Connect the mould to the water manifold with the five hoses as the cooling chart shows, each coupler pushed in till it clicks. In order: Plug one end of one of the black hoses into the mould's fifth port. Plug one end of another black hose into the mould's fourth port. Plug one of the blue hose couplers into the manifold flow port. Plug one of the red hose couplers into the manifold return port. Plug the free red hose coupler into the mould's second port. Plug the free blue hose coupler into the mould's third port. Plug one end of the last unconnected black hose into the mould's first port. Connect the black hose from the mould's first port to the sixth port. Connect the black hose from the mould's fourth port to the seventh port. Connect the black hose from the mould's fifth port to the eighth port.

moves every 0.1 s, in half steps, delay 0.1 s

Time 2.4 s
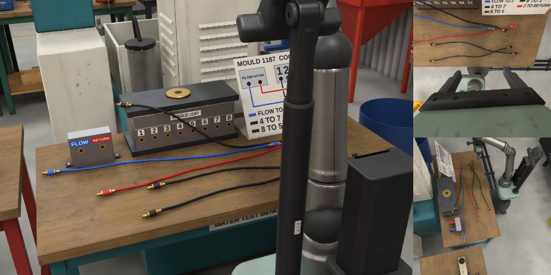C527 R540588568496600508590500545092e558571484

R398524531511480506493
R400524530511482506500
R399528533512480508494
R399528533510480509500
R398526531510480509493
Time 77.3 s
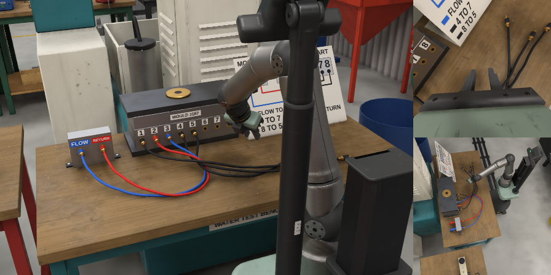C527 R539670583538582544575501434029e542573485

R611512497500532500500
R610514498499532498500
R610516498499532498500
R610518498500532500500
R607522497500532500500
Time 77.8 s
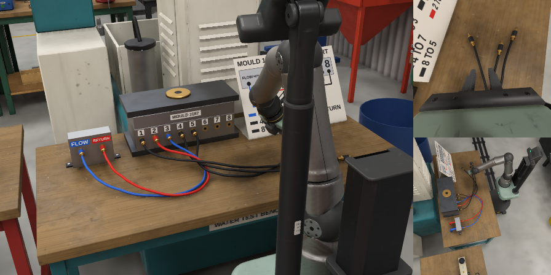C527 R568674582548582531554500416029e544574490

R594524496500528500500
R575522497500524500500
R550516497500516500500
R525510498500508500500
hold
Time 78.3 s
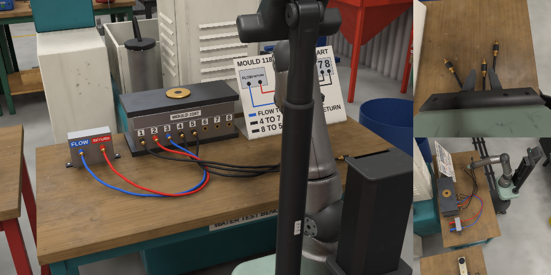C527 R585679581553582521537500407029e543577497

R501502502
hold
R500500500
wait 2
R513520501500506500497
R525540503500510500500
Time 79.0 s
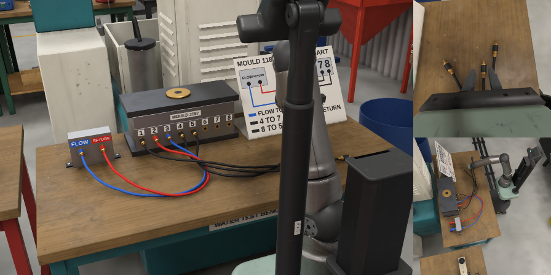C527 R586680581553582521536500407029e542577499

R519550505500508500500
R507550501500506500500
R502532499
hold
R500502500500500500474
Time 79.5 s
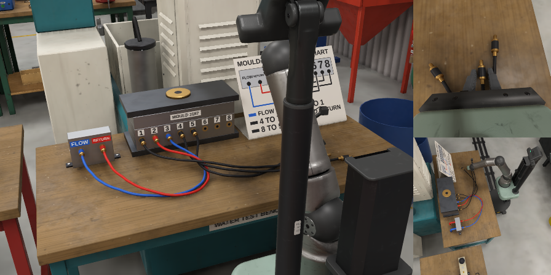C527 R589691582554582518530500405026e538582507

hold
hold
hold
R498496501500498500500
R494470502500490500500
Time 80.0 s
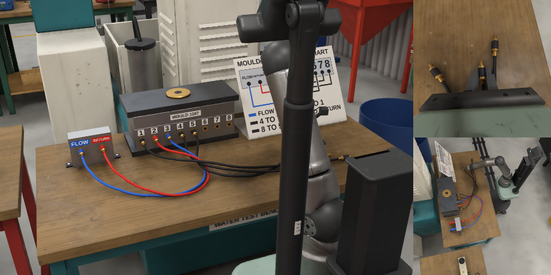C527 R589691582555582518531500405017e538582507

R486444503500482500500
R466436507500474500500
R446442511500468500500
R434452512500466500500
R428464514500464500500
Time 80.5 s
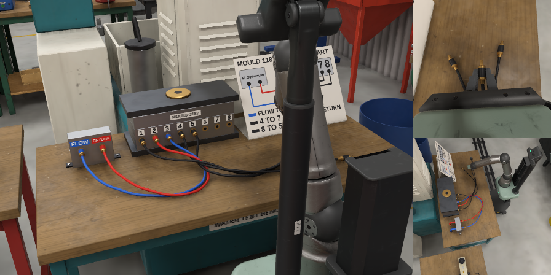C527 R578675584548582531554500416017e546575492

R423474517500464500500
R418480516500464500500
R418484516500464500500
R418488516500464500500
R418490516501464502500
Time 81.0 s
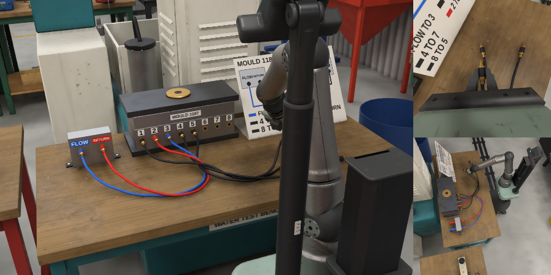C527 R558670588536582544578499437017e547573487

R416492517501462502500
R418494516500462500500
R418498516500464500500
R416500517501464502500
R418500516500464500500
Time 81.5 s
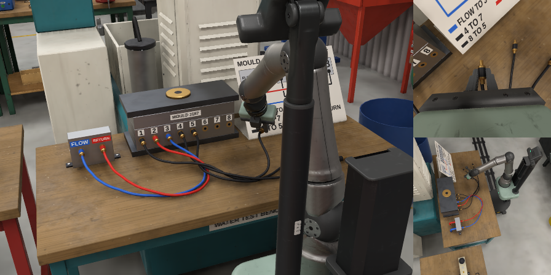C527 R532669594516582555596500472017e545573487

R418502516500464500500
R416504517501464502500
R419508518501464502500
R419510518500464500500
R420516520500464500500
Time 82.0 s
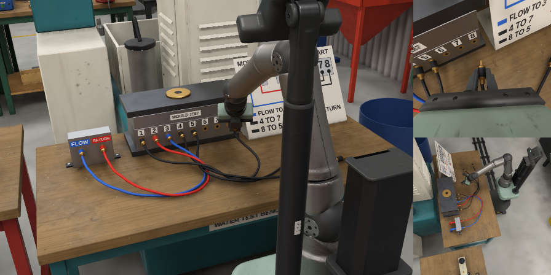C527 R512670598498582558600500503017e541576493

R424522520500464500500
R439528521500468500500
R456530518499476503500
R475522512499486503500
R491510504
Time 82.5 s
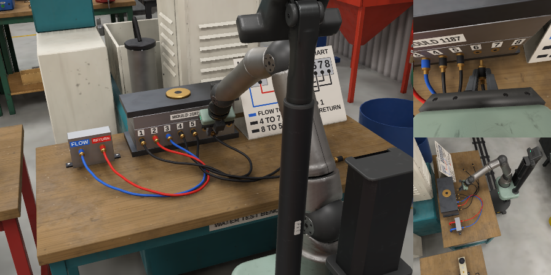C527 R495677604482582554595500531017e540580504

hold
hold
hold
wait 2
R497500514
R494502526
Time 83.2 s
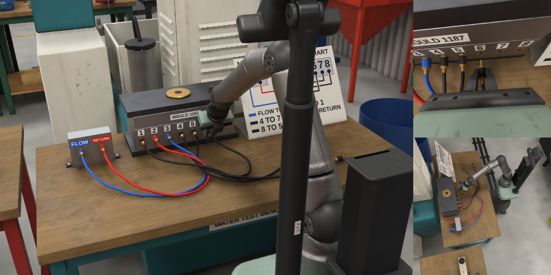C527 R494677604481582554595500532017e539580505

R493502525
R495500519
R493498520
R492500523
R493500525
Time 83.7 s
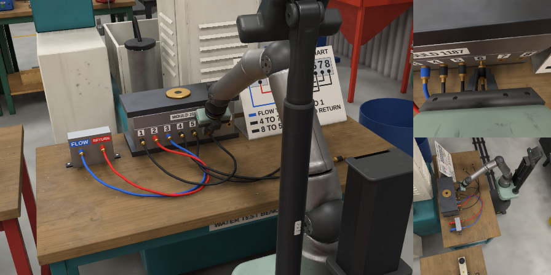C527 R492678610482582554595500532017e538583510

R493500525
R493500525
R495500515
R499500507
R501500497
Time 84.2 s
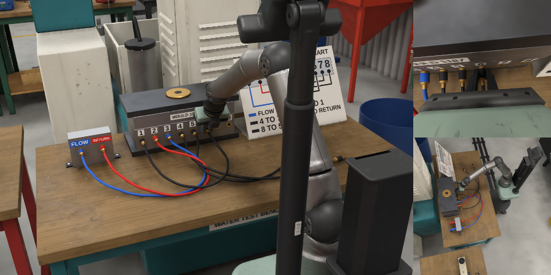C527 R492678612482583553595500532017e538584511

R502500495
hold
hold
R502498495499500498515
R502498495499500498512
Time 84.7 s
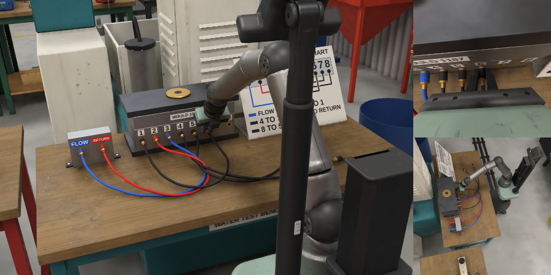C527 R492678612482582554595500532020e538583510

hold
hold
R506486493500504500500
R516460481500508500500
R537450470500516500500
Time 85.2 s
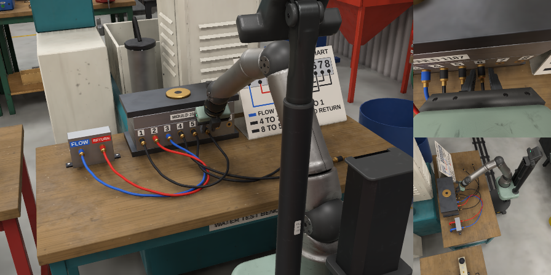C527 R493673609483582555596500529029e539581506

R566462460500528500500
R585478459500534500500
R592488462500536500500
R596496465500538500500
R597498467499538498500
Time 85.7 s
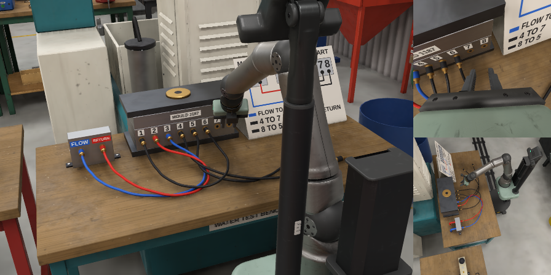C527 R516667598501582558600501498029e544575491

R598500470499536498500
R600504470500536500500
R598506470500538500500
R599506472499538498500
R598506475499536498500
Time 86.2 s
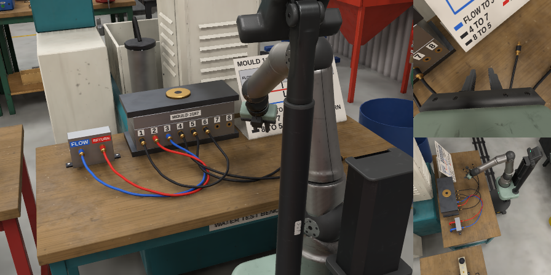C527 R546668589523582553592500460029e550572484

R599508472500536500500
R597512473500538500500
R598512475500538500500
R598514475499536498500
R598516475499536498500
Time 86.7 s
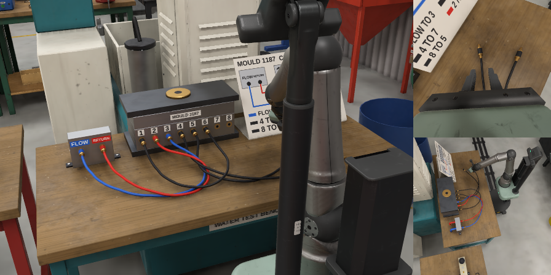C527 R571671583538582543575500433029e553572483

R595520474500536500500
R593524475500536500500
R583526477500534500500
R568528481500528500500
R546522485499518498500
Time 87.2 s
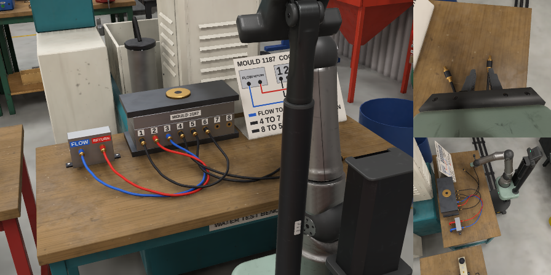C527 R596679575550582528548500412029e552573490

R521510493499508498500
R506502498500504500500
hold
hold
R500500500
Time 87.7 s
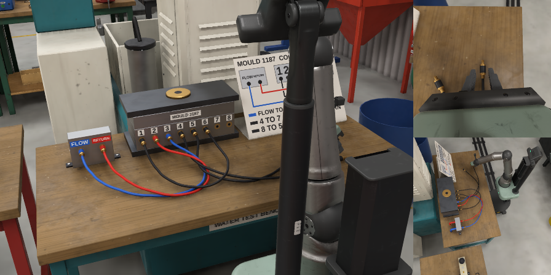C527 R598679575551582526545500411029e551574492

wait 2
R510520504500504500497
R521542509500510500500
R516552508500510500500
R507548501500506500500
R500530500
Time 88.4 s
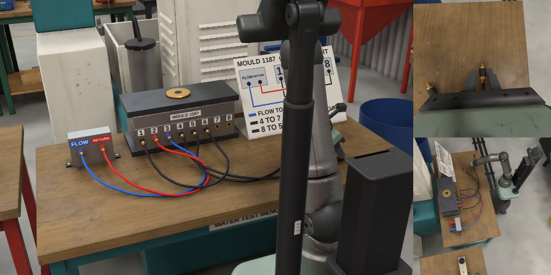C527 R601688576553582523540500408026e546578503

hold
hold
R500500500500500500474
hold
hold
